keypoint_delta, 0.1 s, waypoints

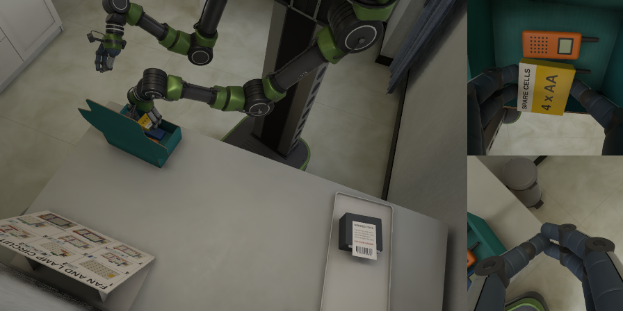R -447 923 875, -50 82 -27, -48 -1 88, 0, tips 0 -4 144, 12 4 146, -12 4 146. L -280 1007 701, -3 100 -7, -90 1 44, 50, tips 0 33 145, 12 -33 146, -12 -34 146. Base. Camera 1904, 4 87 49, 100 -4 0

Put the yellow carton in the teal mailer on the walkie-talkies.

R500500500501500499500500499t500500500i500500500m500499499 L484574503511499494485500507t500493499i500505499m500506499 B500500500
